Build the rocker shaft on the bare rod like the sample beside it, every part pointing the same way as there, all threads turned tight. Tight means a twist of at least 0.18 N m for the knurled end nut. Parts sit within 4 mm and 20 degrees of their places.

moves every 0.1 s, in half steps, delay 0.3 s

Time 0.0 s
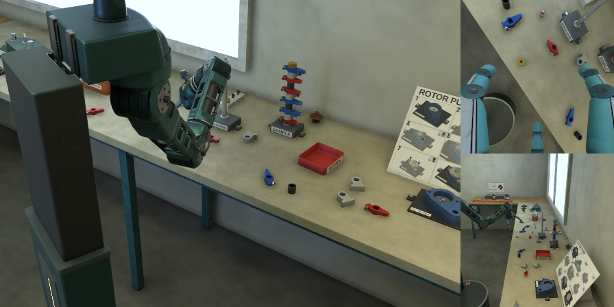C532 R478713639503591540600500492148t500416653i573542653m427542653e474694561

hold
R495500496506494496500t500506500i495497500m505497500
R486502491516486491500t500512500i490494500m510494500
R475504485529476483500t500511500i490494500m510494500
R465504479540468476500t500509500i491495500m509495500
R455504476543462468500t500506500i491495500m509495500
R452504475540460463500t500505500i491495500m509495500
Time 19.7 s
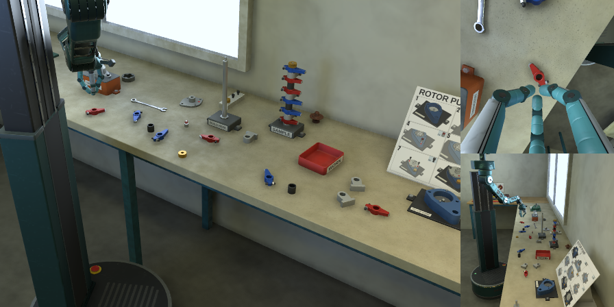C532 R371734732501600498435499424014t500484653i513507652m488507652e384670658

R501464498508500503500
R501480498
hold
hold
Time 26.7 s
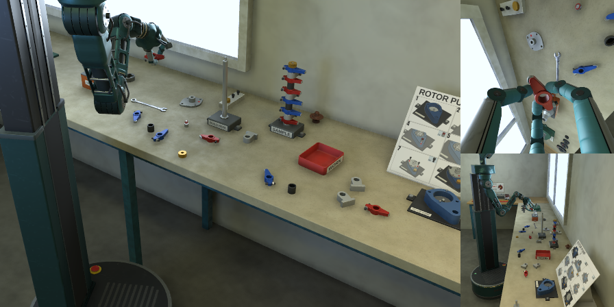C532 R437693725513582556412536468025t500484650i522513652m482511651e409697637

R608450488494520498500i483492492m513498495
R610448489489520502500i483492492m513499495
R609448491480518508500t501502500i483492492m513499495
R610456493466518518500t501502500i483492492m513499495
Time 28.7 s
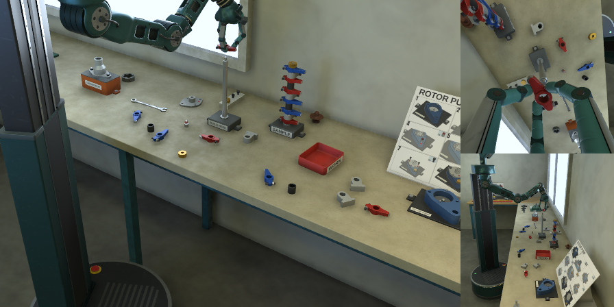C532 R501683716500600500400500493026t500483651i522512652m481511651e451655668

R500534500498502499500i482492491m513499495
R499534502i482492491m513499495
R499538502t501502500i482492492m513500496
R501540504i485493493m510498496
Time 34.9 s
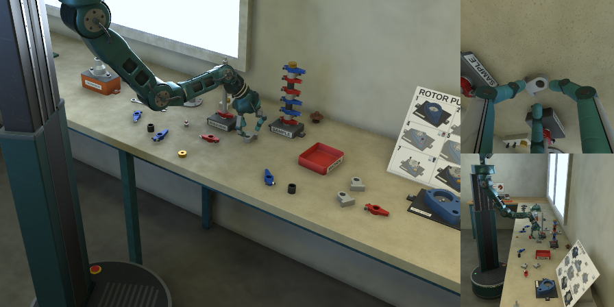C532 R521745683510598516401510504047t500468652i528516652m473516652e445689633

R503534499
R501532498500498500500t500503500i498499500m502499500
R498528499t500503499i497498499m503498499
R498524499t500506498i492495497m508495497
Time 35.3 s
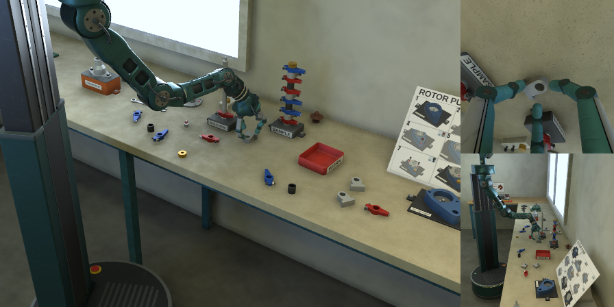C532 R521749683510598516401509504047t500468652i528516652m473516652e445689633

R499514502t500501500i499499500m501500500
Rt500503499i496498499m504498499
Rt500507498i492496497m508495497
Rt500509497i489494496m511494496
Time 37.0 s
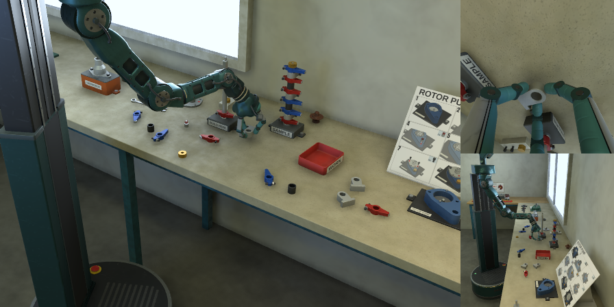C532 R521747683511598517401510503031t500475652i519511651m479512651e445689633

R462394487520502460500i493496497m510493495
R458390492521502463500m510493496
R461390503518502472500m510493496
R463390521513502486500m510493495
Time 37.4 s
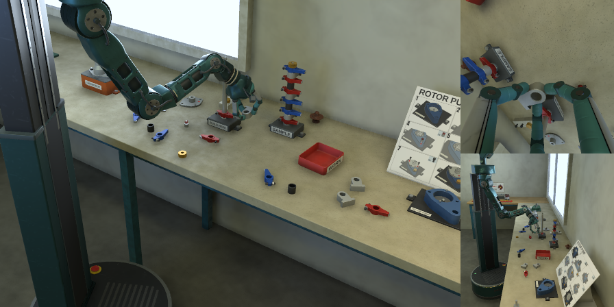C532 R517727681527593524404526506030t500475651i519511650m480512651e436695628

R466394537509500499500m510493495
R466396550506498506500m510493495
R467402559502498513500m510493495
R471414572492500525500m510493495
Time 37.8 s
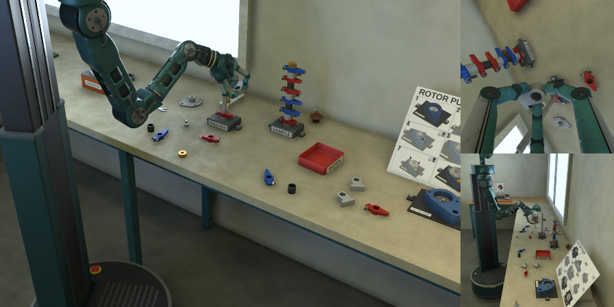C532 R509703682545582535411544512030t500475651i519511650m480512651e428699624

R475430586482500534500m510492495
R481456593476500538500m509492495
R487480588473500535500m509492495
R493494570478500526500m509492495
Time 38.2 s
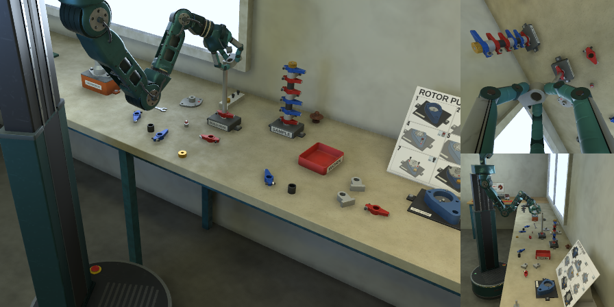C532 R502683694537586535407535512030t500475651i519511650m480512651e437689641

R495498545485500518500m509492495
R497500520m509492495
R498498506499500502500m509492495
Rm509492495
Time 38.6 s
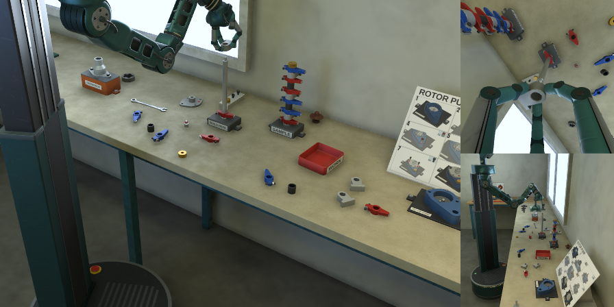C532 R498678712514597519401513508030t500475651i519511650m480512651e445669661

Rm509492495
R502504501i494497498m509492495
R505518498i494497498m509492495
R506534496m509492495
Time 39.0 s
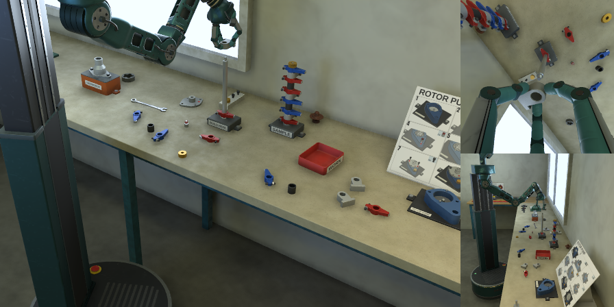C532 R498678714510598516401509507030t500475651i519511650m480512651e446665664

R504542495i493497498m509492495
R503544497m509491495
R503540499m509491495
R500534500m509491495
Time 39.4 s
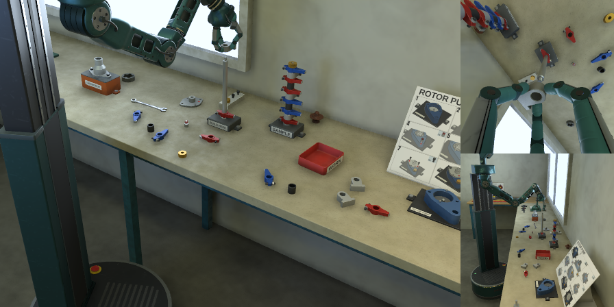C532 R498681714511598516401510507030t500475651i519511651m480512651e446667663

R500532500m509491495
R500534500m509491495
R504536501m509491495
R504538501t500507498i495498498m507493497
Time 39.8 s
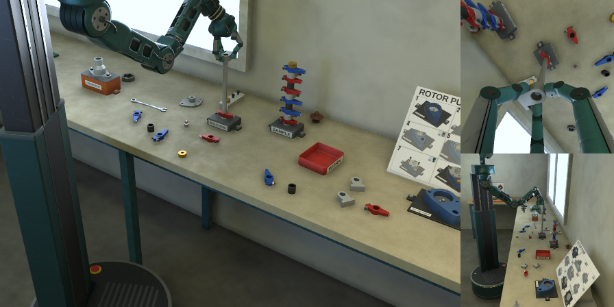C532 R499690714511598516401509507030t500475651i519511651m480512651e445671660

R505530504505500498500t500502499i498499499m502498499
R505522504511500493500t500499500i501500500m499500500
R504510501519500488500t500498500
R502500501525502481500t500499500
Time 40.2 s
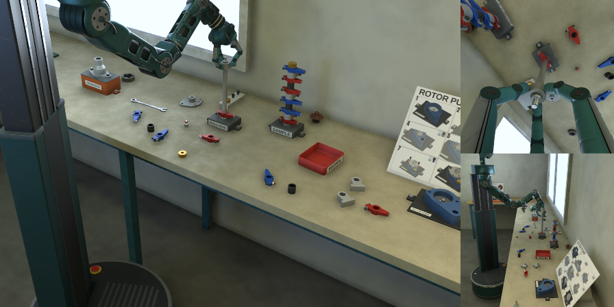C532 R499697714510598516401509507030t500475651i519511651m480512651e443674658

R499496496531502479500i499499500
R498498495531500479500t500498500i500500499m499501499
R498508495530500481500t500499500
R498522495525500483500i498499499
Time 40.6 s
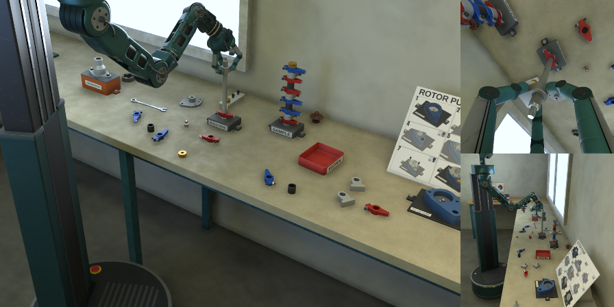C532 R499700714518595527402516509036t500473651i523513652m478513652e440681652

R497546497514500490500
R498562499506500496500i497498499
R499572502
R502572501
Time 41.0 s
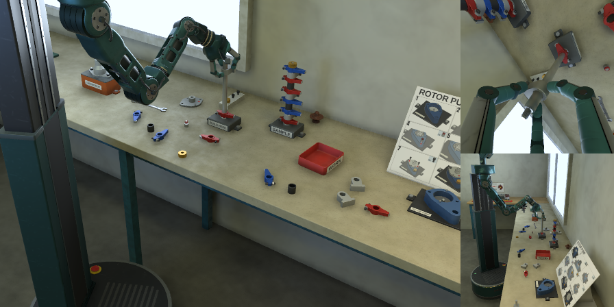C532 R499702714531584545405527514038t500472651i524514651m477513651e433691642

R500572500i497498499
R500572500
R499572502
R501570503
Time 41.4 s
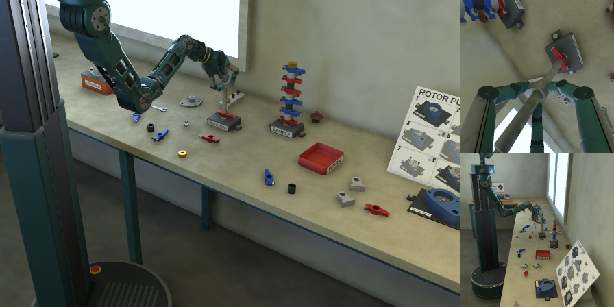C532 R499716714532582547405529515038t500472651i523513651m477513651e429694637

R499564502i497498499
R500552500
R502538501
R502526501
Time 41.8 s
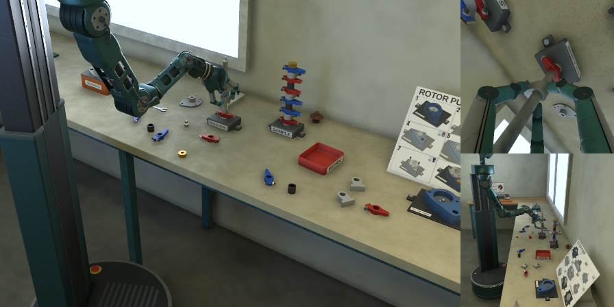C532 R499731713532582547405529515038t500472651i523513651m477513651e427696634

R501512503
R499504502
hold
hold
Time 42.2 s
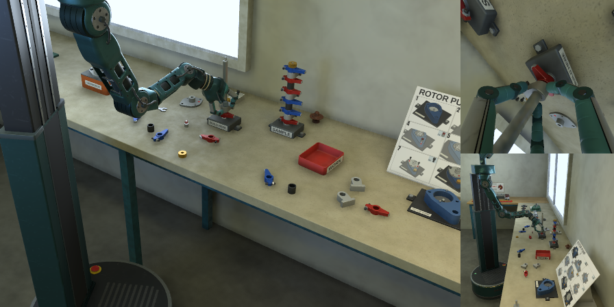C532 R499740713532582547405529514037t500472651i523513651m477513651e427696634

hold
R499498497t500495500i503502500m496503501
R496496492t500492501i507504501m492504502
R496496492t500492501i509505502
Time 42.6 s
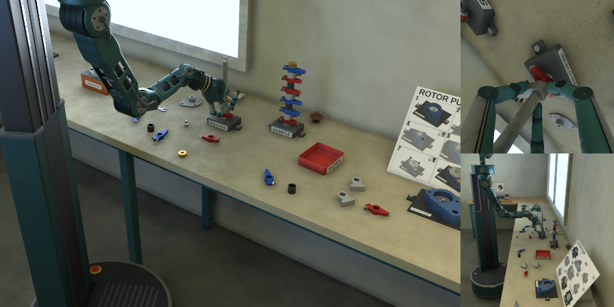C532 R499740713532582548405529515037t500472651i522513651m477513651e427696634

Ri507504501m495503501
hold
Rt500499500i502501500m498501500
R499500497t500499500
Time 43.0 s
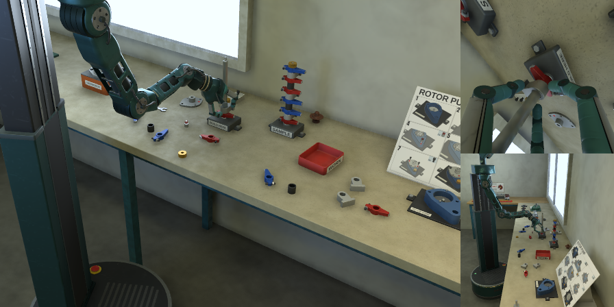C532 R498740713532582548405529515051t500465652i528516652m471517652e426697633

R491490489
R481478475
R469470455
R459466441t500503500i498499500m502499500
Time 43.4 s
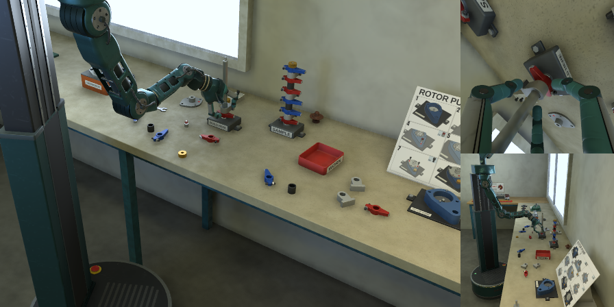C532 R498739712532582547405529515057t500463652i532518652m468518652e426697632

R447464439499496497500t500505500i496498500m504498500
R434464452496490494500
R415468488491480489500t500501500i498499500
R401474523488470485500t500505499i493496498m507496498
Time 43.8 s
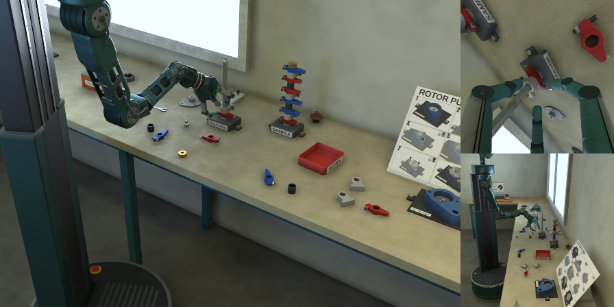C532 R491733702532582548405529514055t500464652i531518652m469518652e421700624

R393484539490462486500t500501500i499499500m501499500
R390492543493458489500t500505499i494497499m506497499
R388502542496456492500t500499501i502501501m498501501
R391508541498456493500
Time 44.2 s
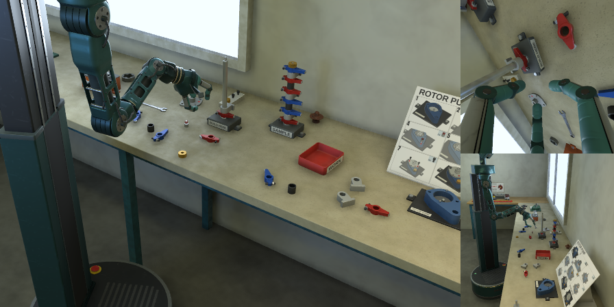C532 R472727701532582548407538497044t500469652i526515651m474515652e413703615

R391516539496456492500
R393520541492456493500t500499500
R402524540477460499500
R410528539459466503500
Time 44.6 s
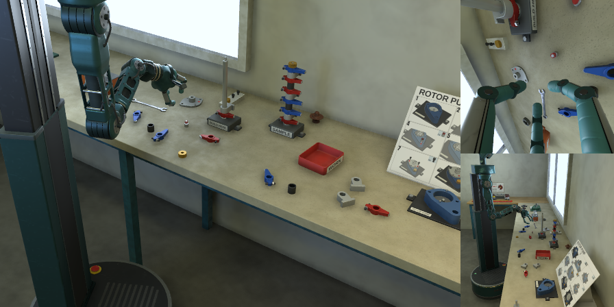C532 R448727710521582553416543467044t500469653i526515652m474515652e409704611

R422532537446470505500
R431534535440472507500
R439536530444474508500
R447540524452478509500
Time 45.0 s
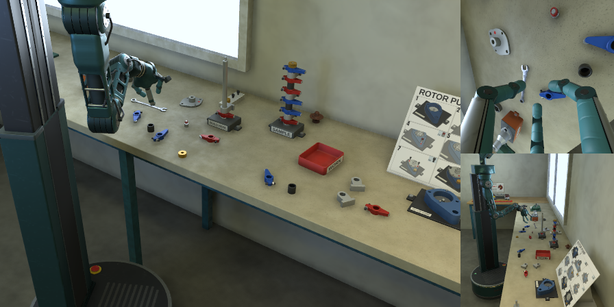C532 R428733718509592539429534438046t500469653i527516652m473516652e408703618

R468544514470486507500
R485540506486494504500
R496526499497498501500
hold
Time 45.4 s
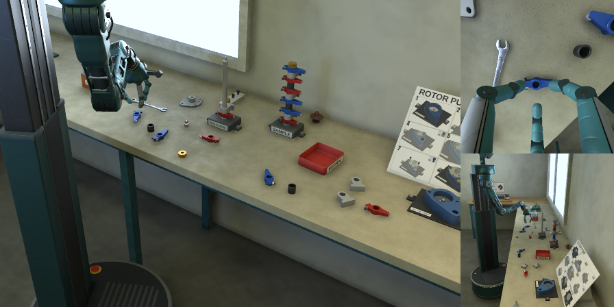C532 R415742723501600503441503419046t500469653i527516652m473516652e406696640

hold
R502500501
R502502501
R501514498
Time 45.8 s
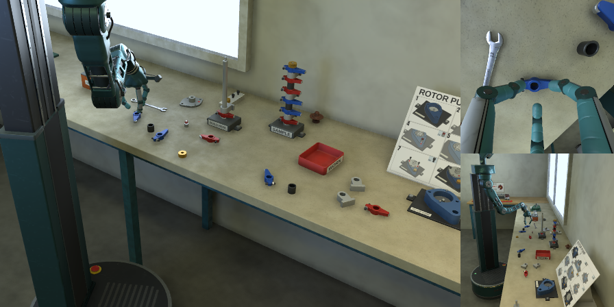C532 R414746723500600500443500418046t500469653i527516652m473516652e406695643

R501526498
R501532498
R500532500t500503500i498499500m502499500
R500528500t500503499i496498499m504498499
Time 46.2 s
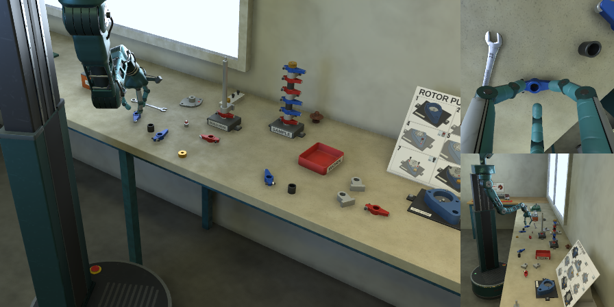C532 R414748723500600500443500418046t500469653i527516652m473516652e406695642

R500524500t500502500i499499500m502499500
R500514500t500503499i497498499m504498499
Rt500500501i500500501m500500501
Rt500499500
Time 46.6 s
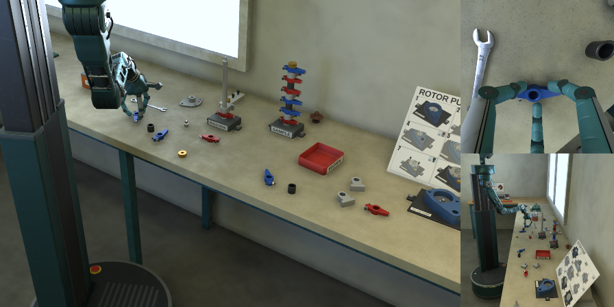C532 R414755723500600500443500418041t500471652i525514652m475514652e406695642

Rt500501501i499500501m501499501
Rt500505500i496498500m505497500
Ri495497500
Rt500506500i495497500m505497500
Rt500502499i498499499m504498498
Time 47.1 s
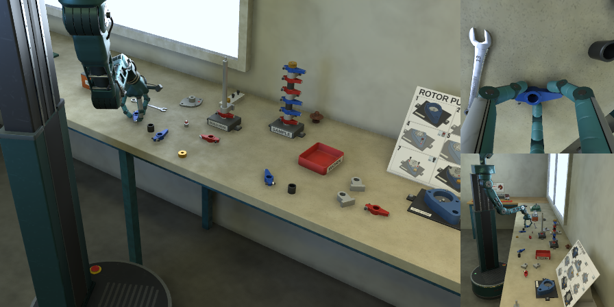C532 R414756722500600500443500418040t500472652i524514653m476514653e406695642

Rt500506497i494496496m509494495
Rt500510495i489494494m515491492
Rt500511495i488494494m516490492
Ri491495496
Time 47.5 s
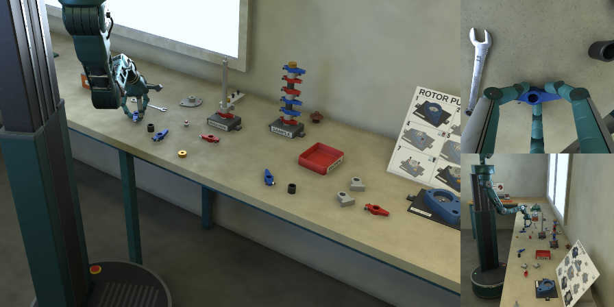C532 R414756722500600500443500418032t500476653i520512653m478513654e406695642

Ri494497498m515491493
Rm515490493
Rm515490493
Rm515490493
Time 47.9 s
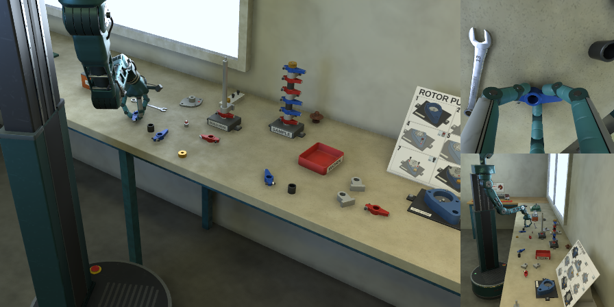C532 R414756722500600500443500418027t500478651i516509650m478513653e406695642

R500496500i494498498m515489493
R500476500i494498498m515489493
R500450500i494498498m515489492
R502428501503504499500i494498498m515489492
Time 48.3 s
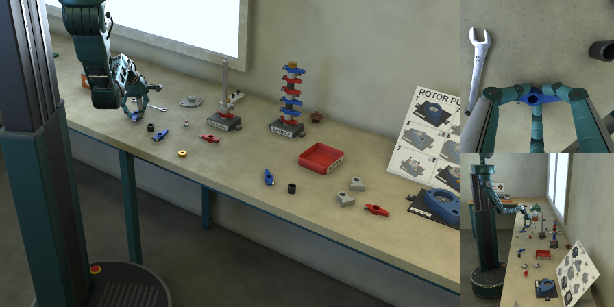C532 R414756722500600500443500418027t500478651i516509650m478513653e406695642

R508416501509510499500i494499498m515488492
R520424505523526500500t499509497i494499498m515488492
R530440506537542502500t499509497i494499498m515488492
R536454506546550503500t499509497i494499498m515488492
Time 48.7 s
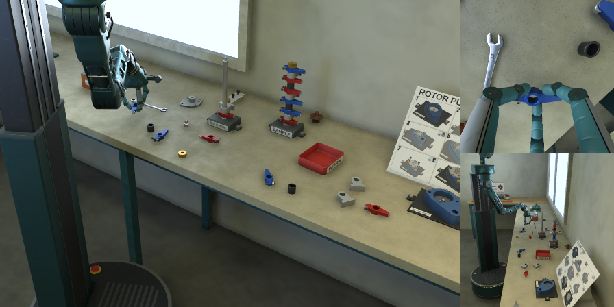C532 R415744723500600502441502419027t500478651i516509651m478513653e406695642

R537462509549552506500t499509497i494499498m515488492
R537466510549550511500t499509497i494500498m515488492
R537466510546550514500t499509496i495500498m515487492
R540462514536554519500t499509496i495500498m515487492
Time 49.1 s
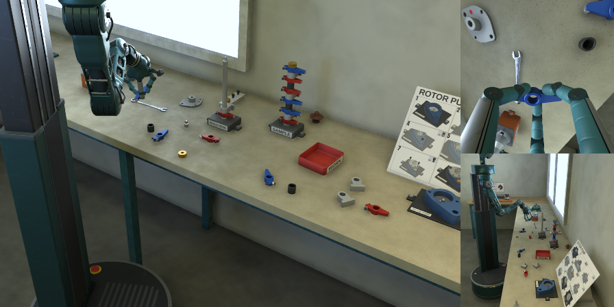C532 R421732725503596529420520444027t500478652i516509651m478513653e406698636

R545458517526558524500t499509496i495500498m515487491
R550454521517560529500t499509496i495501498m515487491
R550454519512562534500t499509496i495501498m515487491
R550452519509562535500t499509496i495501498m515487491
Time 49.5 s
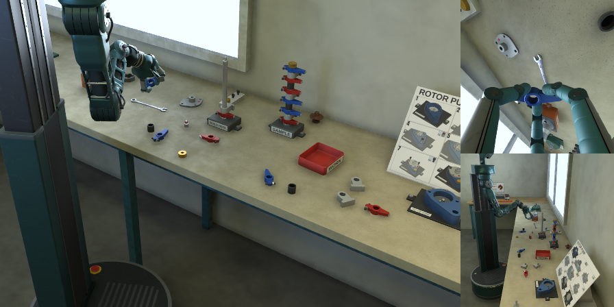C532 R429724728509584554403520485027t500478652i516509651m478513653e407700631

R549452519512560534500t499509496i495501499m515487492
R547454516519556532500t499509496i495502499m515487491
R545456516528554531500t499509496i495502499m515486491
R544458515537550528500t499509496i495502499m515486491
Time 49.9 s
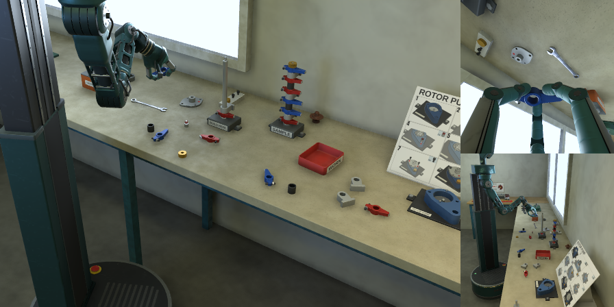C532 R440714732514581557405496530027t500478652i516509650m478513652e410694643

R542460512545546524500t499509496i495502499m515486491
R541464510549542523500t499509496i495502499m515486491
R540468505550540526500t499509496i495502499m515486491
R540472501549538530500t499509496i495503499m515486491
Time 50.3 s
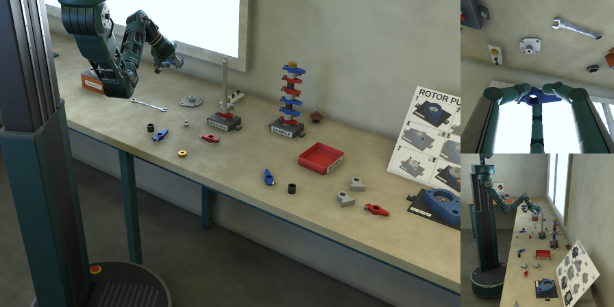C532 R450705736521571567426467559028t500478652i517510651m478513652e415690651

R542474495548538533500t499509496i495503499m515486491
R542472493544536538500t499509496i495503499m515486491
R542474493541532541500t499509496i495503499m515486491
R544472494538532545500t499509496i495503499m515486491
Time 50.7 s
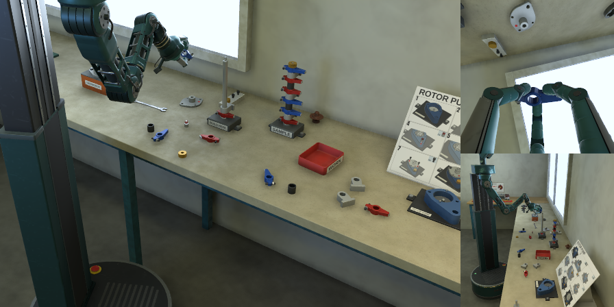C532 R459697738531549581454433558028t500478652i517510651m478513652e418691647

R545472492534532548500t499509496i495503499m515486491
R547470493530530548500t499509496i495503499m515486491
R547472493527530550500t499509496i495503499m515486491
R547470493527530551500t499509496i495503499m515486491
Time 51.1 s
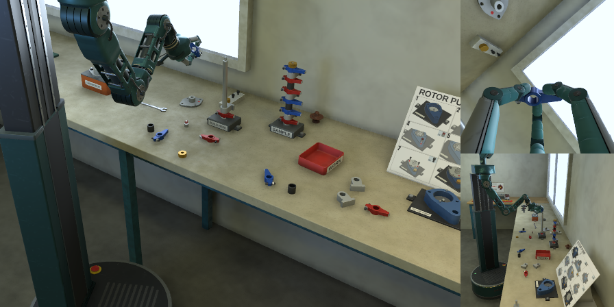C532 R468691736539536585492409542028t500478652i517510651m478513652e423692644

R545470492526530553500t499509496i495503499m515486491
R546470495524530553500t499509496i495503499m515486491
R546470495522530554500t499509496i495503499m515486491
R544470494517530556500t499509496i495503499m515485491
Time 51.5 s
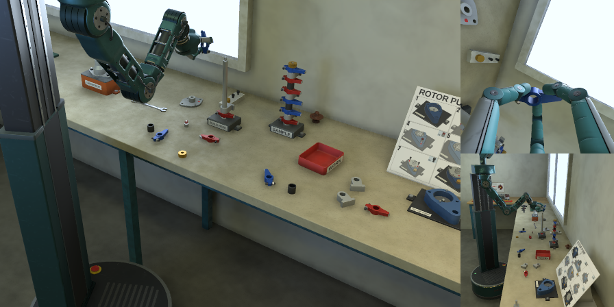C532 R478685735545534582534408520028t500478651i517510651m478513652e431689645

R544470494512532557500t499509496i495503499m515485491
R544470494508534558500t499509496i495503499m515485491
R542470495503536558500t499509496i495503499m515485491
R542472495497538558500t499509496i495503499m515485491
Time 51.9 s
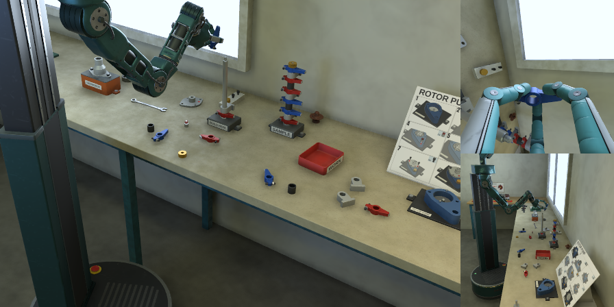C532 R488679734548542577570428496028t500478651i517510651m478513652e440684647

R540472495493538557500t499509496i495503499m515485491
R536474493487540555500t499509496i495503499m515485491
R533480490483542556500t499509496i495503499m515485491
R524490485477542554500t499509496i495503499m515485491
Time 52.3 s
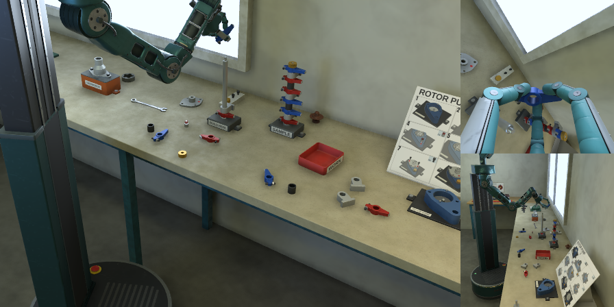C532 R497674732545562564589463473028t500478651i517510651m478513652e451674652

R516498478474542550500t499509496i495503499m515485491
R507506468469542548500t499509497i495503499m515485492
R500514462467542546500t499509497i495503499m515485492
R494522456467542541500t499509496i495503499m515485491
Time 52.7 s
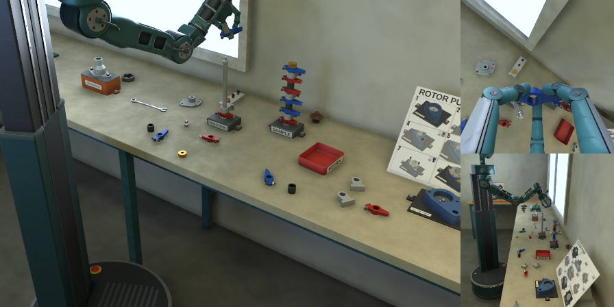C532 R503671729532585542586493449028t500478651i517510651m478513652e460660657

R491528452467540535500t499509496i495503499m515485491
R491524459472532526500t499509496i495503499m515485491
R491518470482522517500t499508496i495503499m515485491
R495508484491512508500t499508496i495503499m515485491
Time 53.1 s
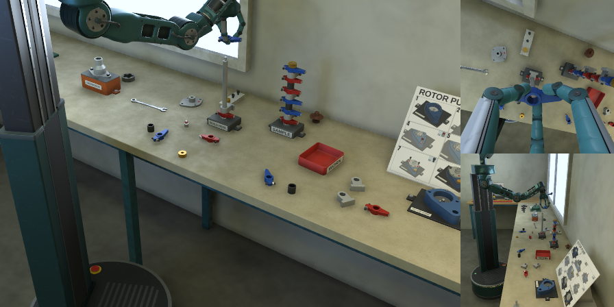C532 R502675720510599513567503426028t500478652i517510651m478513653e465649659

Rt499509496i495503499m515485491
Rt499509497i495503499m515485491
R499500502500500500500t499509497i495503499m515485491
Rt499509497i495503499m515485492
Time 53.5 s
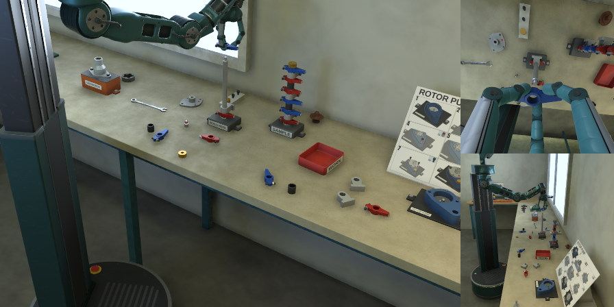C532 R500679714500600500555500417028t500478651i517510651m478513652e466648658

Rt499509496i495503499m515485491
R500502500t499509496i495503499m515485491
R503516499500502500500t499509496i495503499m515485491
R504536499t499509496i495503499m515485491
R504546499499502502500t499509496i495503499m515485491
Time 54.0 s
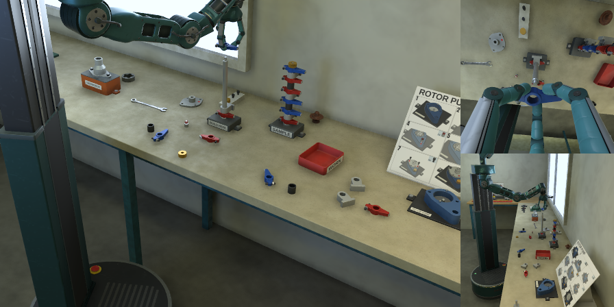C532 R500679715500600500555500417028t500478652i517510651m478513652e466648658

R504548501t499509496i495503499m515485491
R502540501502502501500t499509496i495503499m515485491
R500534500t499509496i495503499m515485491
R500532500t499508496i495503499m515485491
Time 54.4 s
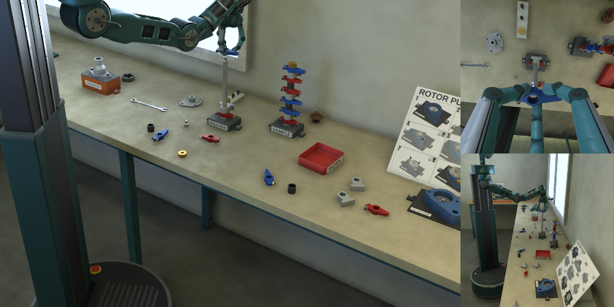C532 R501685715500600500554500416028t500478652i517510651m478513652e465650658

R499536502t499508496i495503499m515485491
R501540504t499509496i495503499m515485491
R500538506501500498500t499506498i496502499m512490494
R500524506505500491500t500502500i499501500m504496499
